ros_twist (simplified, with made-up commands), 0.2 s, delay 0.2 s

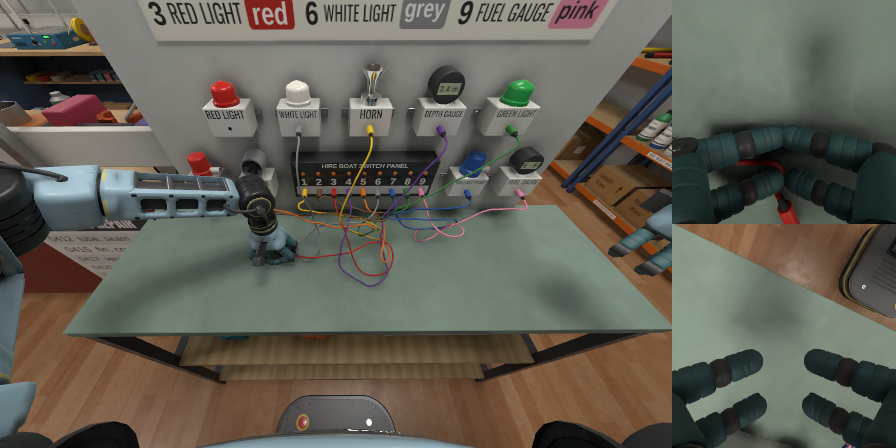R 344 -511 166, -1 0 -100, -43 90 1, 26, tips 19 -21 109, 19 21 109, -19 21 109, -19 -20 109. L 462 158 -7, 0 0 -100, 3 100 0, 0, tips 19 4 110, 19 -7 110, -19 -7 110, -19 8 110. Base. Head 0 48. Camera 130 -2 504, 67 0 -74, 0 -100 0

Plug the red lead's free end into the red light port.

right_twist: {linear: {x: 0.000, y: 0.000, z: 0.000}, angular: {x: 0.00, y: 0.00, z: 0.00}}
right_gripper: {position: 0.025}
right_thumb: {thumb_x: 0.000, thumb_y: 0.000, thumb_z: 0.000}
right_index: {index_x: 0.000, index_y: 0.000, index_z: 0.000}
right_middle: {middle_x: 0.000, middle_y: 0.000, middle_z: 0.000}
right_ring: {ring_x: 0.000, ring_y: 0.000, ring_z: 0.000}
left_twist: {linear: {x: -0.053, y: 0.015, z: 0.012}, angular: {x: 0.00, y: -0.03, z: -0.13}}
left_gripper: {position: 0.000}
left_thumb: {thumb_x: 0.000, thumb_y: 0.003, thumb_z: -0.008}
left_index: {index_x: 0.000, index_y: -0.010, index_z: -0.005}
left_middle: {middle_x: 0.000, middle_y: 0.006, middle_z: -0.007}
left_ring: {ring_x: 0.000, ring_y: -0.007, ring_z: -0.007}
cmd_vel: {linear: {x: 0.000, y: 0.000}, angular: {z: 0.00}}
head: {pan: 0.00, tilt: 0.00}
